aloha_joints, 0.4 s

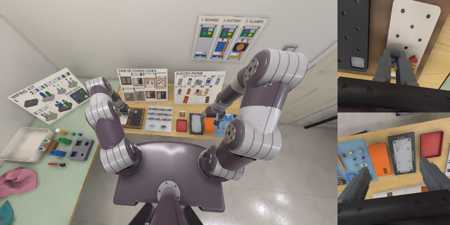R joints 11 15 26 123 0 16 -11, 336 -241 1050, 0 0 -100, 0 100 0, 94. L joints 29 68 17 73 0 22 -30, 448 404 852, 0 0 -100, 2 100 0, 15. Torso joints 851. Base. Camera 8 5 1709, 48 3 -88, 6 -100 0
[0.507, 1.184, 0.298, 1.271, 0.001, 0.391, -0.528, 0.16, 0.191, 0.259, 0.459, 2.145, 0.001, 0.280, -0.192, 1.00, 0.851, 0.000, 0.000, 0.000]

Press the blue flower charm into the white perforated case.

[0.507, 1.208, 0.296, 1.252, 0.001, 0.389, -0.519, 0.00, 0.190, 0.259, 0.459, 2.144, 0.001, 0.280, -0.191, 1.00, 0.851, 0.000, 0.000, 0.000]
